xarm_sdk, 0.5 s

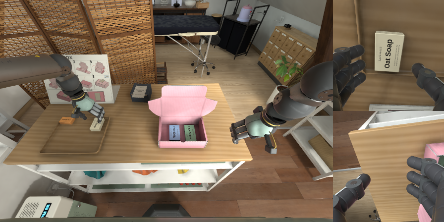R 401 -310 1033, 18 0 -98, 3 100 1, 53, tips 0 -36 145, 23 34 146, 0 34 146, -23 34 146. L 569 396 939, 0 0 -100, 1 100 0, 67, tips 0 43 145, 23 -42 146, 0 -41 146, -23 -41 146. Base. Head 0 49. Camera 133 0 1491, 66 0 -75, 0 -100 0
right.set_servo_cartesian([400.9, -310.1, 1033.1, 179.6, 10.4, 178.4])
right.set_gripper_position(354)
right.move_thumb(0.0, -35.8, 144.7)
right.move_index(23.0, 34.4, 146.2)
right.move_middle(0.0, 34.4, 146.4)
right.move_ring(-23.0, 34.4, 146.3)
left.set_servo_cartesian([569.1, 395.9, 939.4, 179.9, -0.3, 179.3])
left.set_gripper_position(453)
left.move_thumb(0.0, 43.4, 144.9)
left.move_index(23.0, -41.9, 146.2)
left.move_middle(0.0, -41.4, 146.4)
left.move_ring(-23.0, -41.4, 146.1)
base.move(0.0, 0.0, 0.0)
head.move(0.0, 48.6)

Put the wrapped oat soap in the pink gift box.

right.set_servo_cartesian([401.0, -310.1, 1033.3, 179.5, 10.4, 178.4])
right.move_thumb(0.0, -35.9, 144.6)
right.move_index(23.0, 34.5, 146.3)
right.move_middle(0.0, 34.7, 146.5)
right.move_ring(-23.0, 34.7, 146.4)
left.set_servo_cartesian([570.8, 394.7, 912.8, 179.8, -0.3, 179.1])
left.set_gripper_position(403)
left.move_thumb(0.0, 39.5, 144.4)
left.move_index(23.0, -39.9, 146.2)
left.move_middle(0.0, -39.4, 146.4)
left.move_ring(-23.0, -39.3, 146.1)
base.move(0.0, -0.1, 0.0)
head.move(0.1, 48.6)
